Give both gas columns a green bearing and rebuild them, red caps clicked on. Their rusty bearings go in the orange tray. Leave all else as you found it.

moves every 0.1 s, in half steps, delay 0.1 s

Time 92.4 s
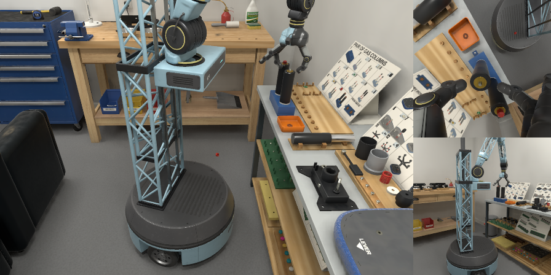C533 R593615570500600500416500555064t500455671i530625657m500542670r470625657e527460530

hold
hold
hold
R499504498
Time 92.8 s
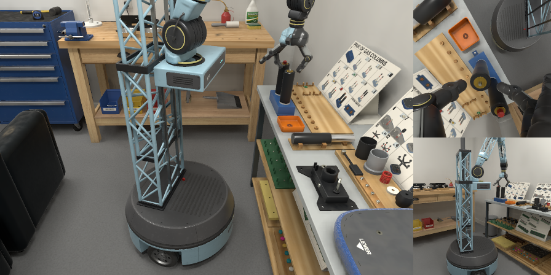C533 R593615570500600500416500555063t500456669i530624657m500542671r470625657e527460530

R499514498
R502524499
R503534500
R502538499
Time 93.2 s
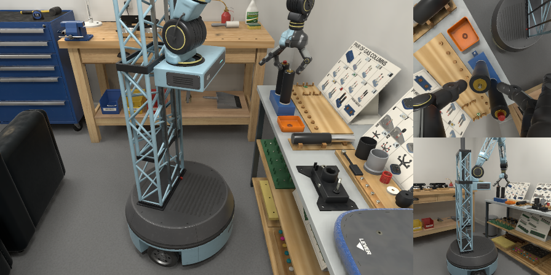C533 R593618570500600500416500554062t500456669i530624657m500542671r470625657e532462529

R500534500
R499522498
R497510500
hold
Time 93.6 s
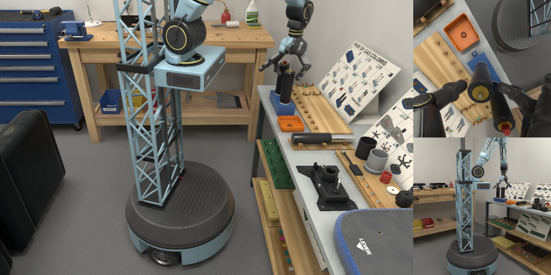C533 R593625570500600500416500555062t500456669i530624657m500542671r470625657e536464529

R500500500
hold
Rt500502496m500497496
Rt500505492m500495492
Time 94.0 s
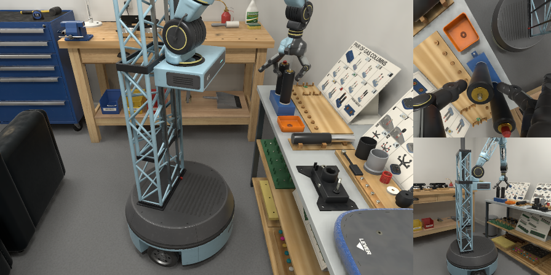C533 R593625570500600500416500555062t500457669i530624657m500541670r470625657e536464529

hold
Rt500503495m500496494
Rt500501498m500495496
Rt500496506
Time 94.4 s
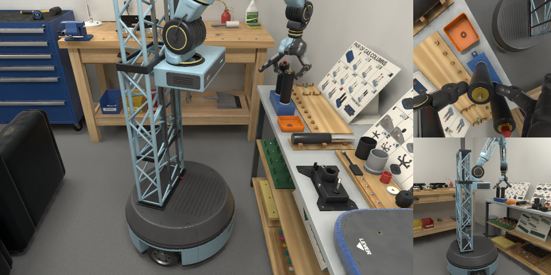C533 R593625570500600500416500555050t500462661i530624657m500535662r470625657e536464529

Rm500496499
Rm500495500
Rm500495500
Rt500503498m500499499
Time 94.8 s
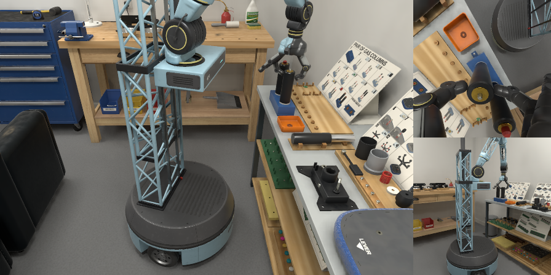C533 R593625570500600500416500555049t500458667i530624657m500530660r470625657e536464529

Rt500509492i500497503m500495497r500498502
Rt500514491i500493506m500488495r500494505
Rt500516491i500493506m500482491r500491508
Rt500513494i500492506r500492507
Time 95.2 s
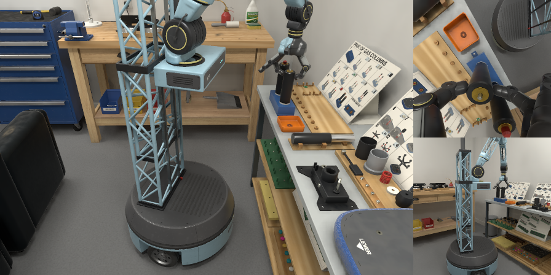C533 R593625570500600500416500555044t500462662i530620661m500529659r470621660e536464529

Rt500513494i500492506m500480492r500492506
Ri500492506m500481493r500492506
Ri500492505
Ri500492505r500498501
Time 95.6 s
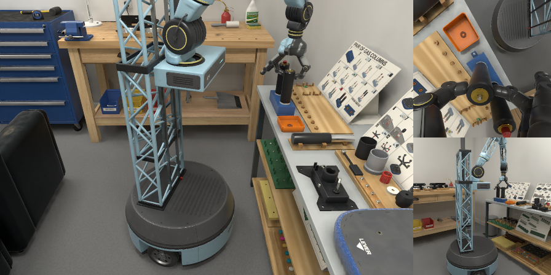C533 R593625570500600500416500555043t500462661i530612667m500528658r470610669e536464529

hold
Ri500493504m500482492
Rr500497502
R502496499t500513495r500495503
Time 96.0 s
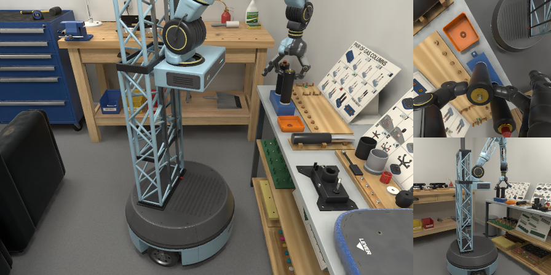C533 R593625570499600500416499555043t500462661i530603673m500528658r470608670e536464529

Ri500497501
R500496500
R500496500i500497501r500498501
Ri500496501
R500496500
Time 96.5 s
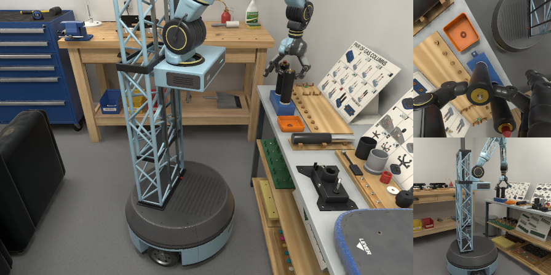C533 R594625570499600500416499555043t500462661i530597675m500528658r470602673e536464529

R500484500
R500466500r500498501
R500436500
R499408498
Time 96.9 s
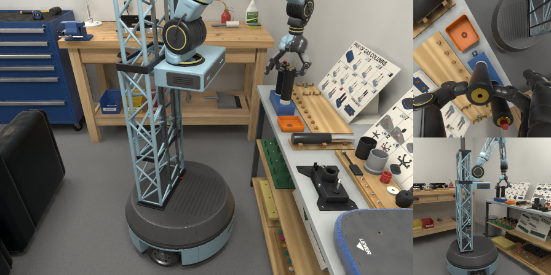C533 R593620570500600500416500555043t500462661i530594676m500528658r470601674e533462529

R500390500m500481491r500499500
R500384500
R500386500t500513496r500498501
R498390501r500497501
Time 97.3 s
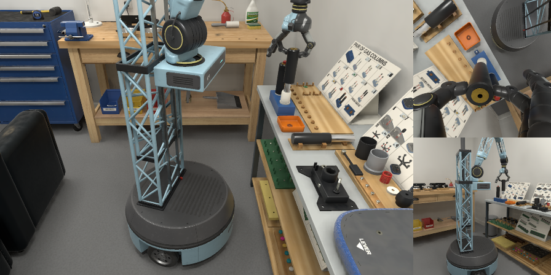C533 R594598570500600500416500555043t500462661i530594676m500528658r470599674e515455533

R502410503
R509432508
R528452526r500498501
R547462550
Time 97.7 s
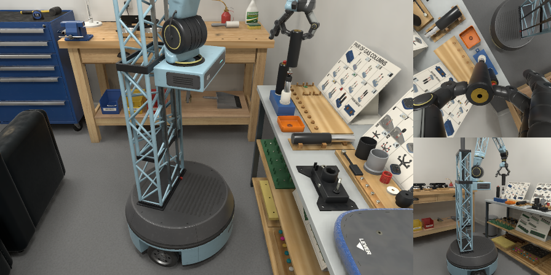C533 R596579572500600500416500555043t500462661i530594676m500528658r470596676e502451541

R557482575
R555502592
R541526597
R526542597
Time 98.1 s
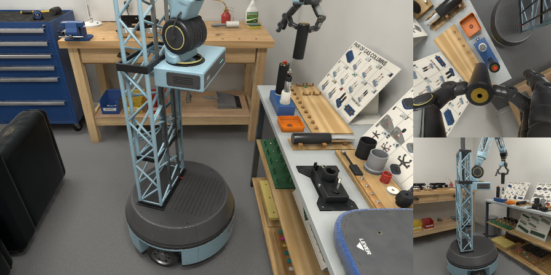C533 R607579590499600499416500555043t500461661i530594676m500528658r470595676e521456536

R508558593
R496568588
R487576580
R479580573
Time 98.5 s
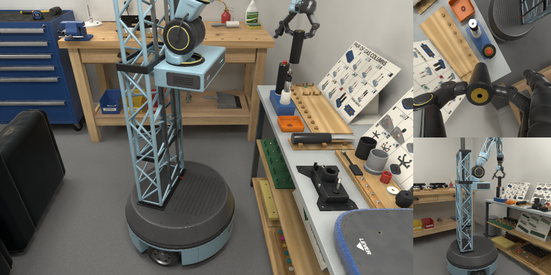C533 R606594609499600499416500555043t500461661i530594676m500528658r470595676e537463541

R471584566
R465588559
R463590553
R462590548
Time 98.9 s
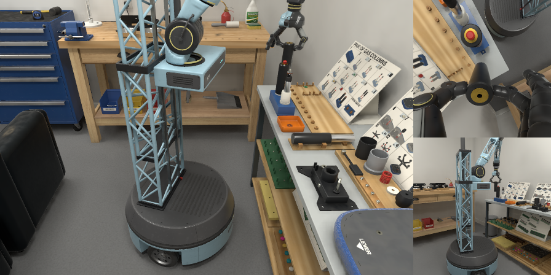C533 R600613622499600499416500555043t500461661i530594676m500528658r470595676e549470550

R461592541t500513496m500481490
R464590531
R474574518
R486550508
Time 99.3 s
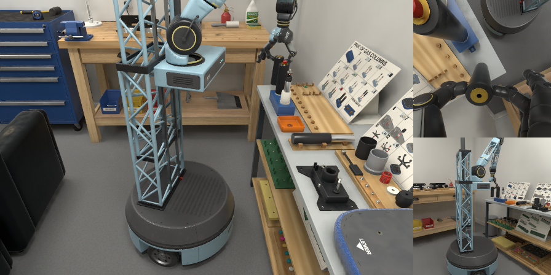C533 R593630629499600499416500555043t500461662i530594676m500527657r470595676e557476558

R494524502
hold
hold
hold
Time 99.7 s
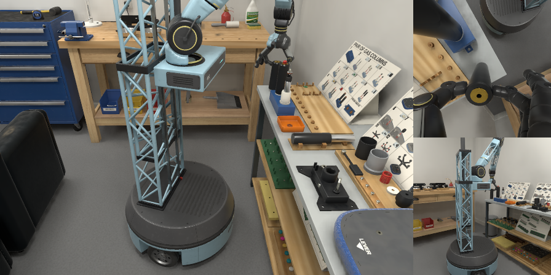C533 R592635630500600500416500555043t500461662i530594676m500527657r470595676e560479561

hold
R499506498499500498500
R499514498
R498516501498500497500
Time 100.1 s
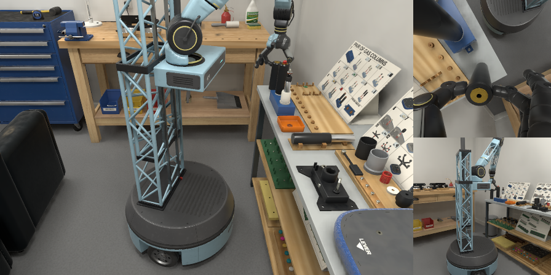C533 R592637630500600499416501554043t500461662i530594676m500527657r470595676e560479562

R500514500
R500510500
R500508500
hold
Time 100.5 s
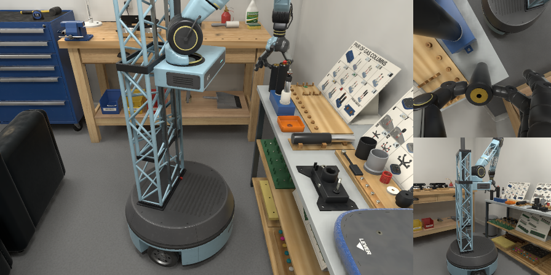C533 R592640630501600499416502555043t500461661i530594676m500527657r470595676e561480565

R499502498
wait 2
R502504499t500510497m500486493
R502506499t500503499m500495498
Rt500500501m500500501
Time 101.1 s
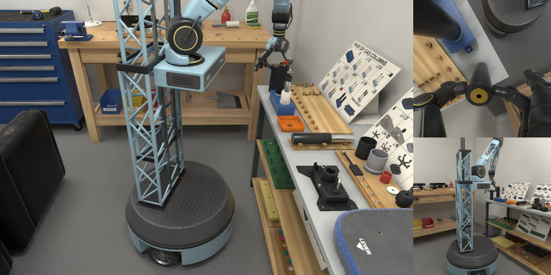C533 R592640630502600499416502555043t500461661i530594676m500527656r470595676e561480565

Rt500499502m500500501
Rm500500501
Rt500499503
R502500499t500496505i500502499m500503500r500502499
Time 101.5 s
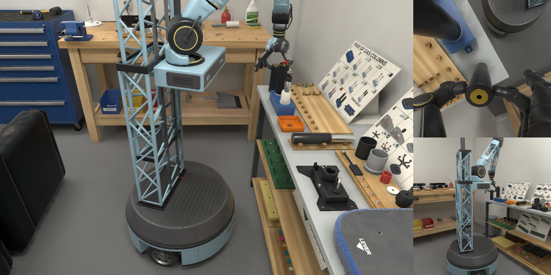C533 R592640630502600498416502555047t500459663i530594676m500529657r470595676e561481565

R503500498t500492509i500511495m500510511r500511494
R503500498t500492511i500520489m500515518r500517491
R503500498t500496507m500510514r500517490
Rt500501502i500515490m500505507r500516489
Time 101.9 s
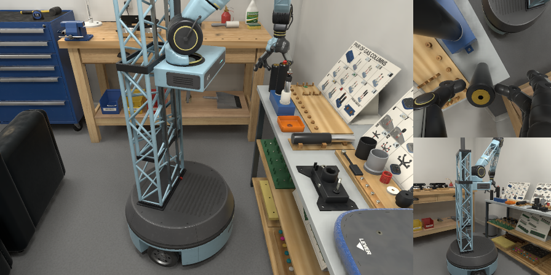C533 R592640629501600499416502555064t500452671i530605671m500539668r470604672e562481565

Rt500503498i500512491m500501501r500513490
Ri500509493r500510492
Ri500506495r500506495
hold
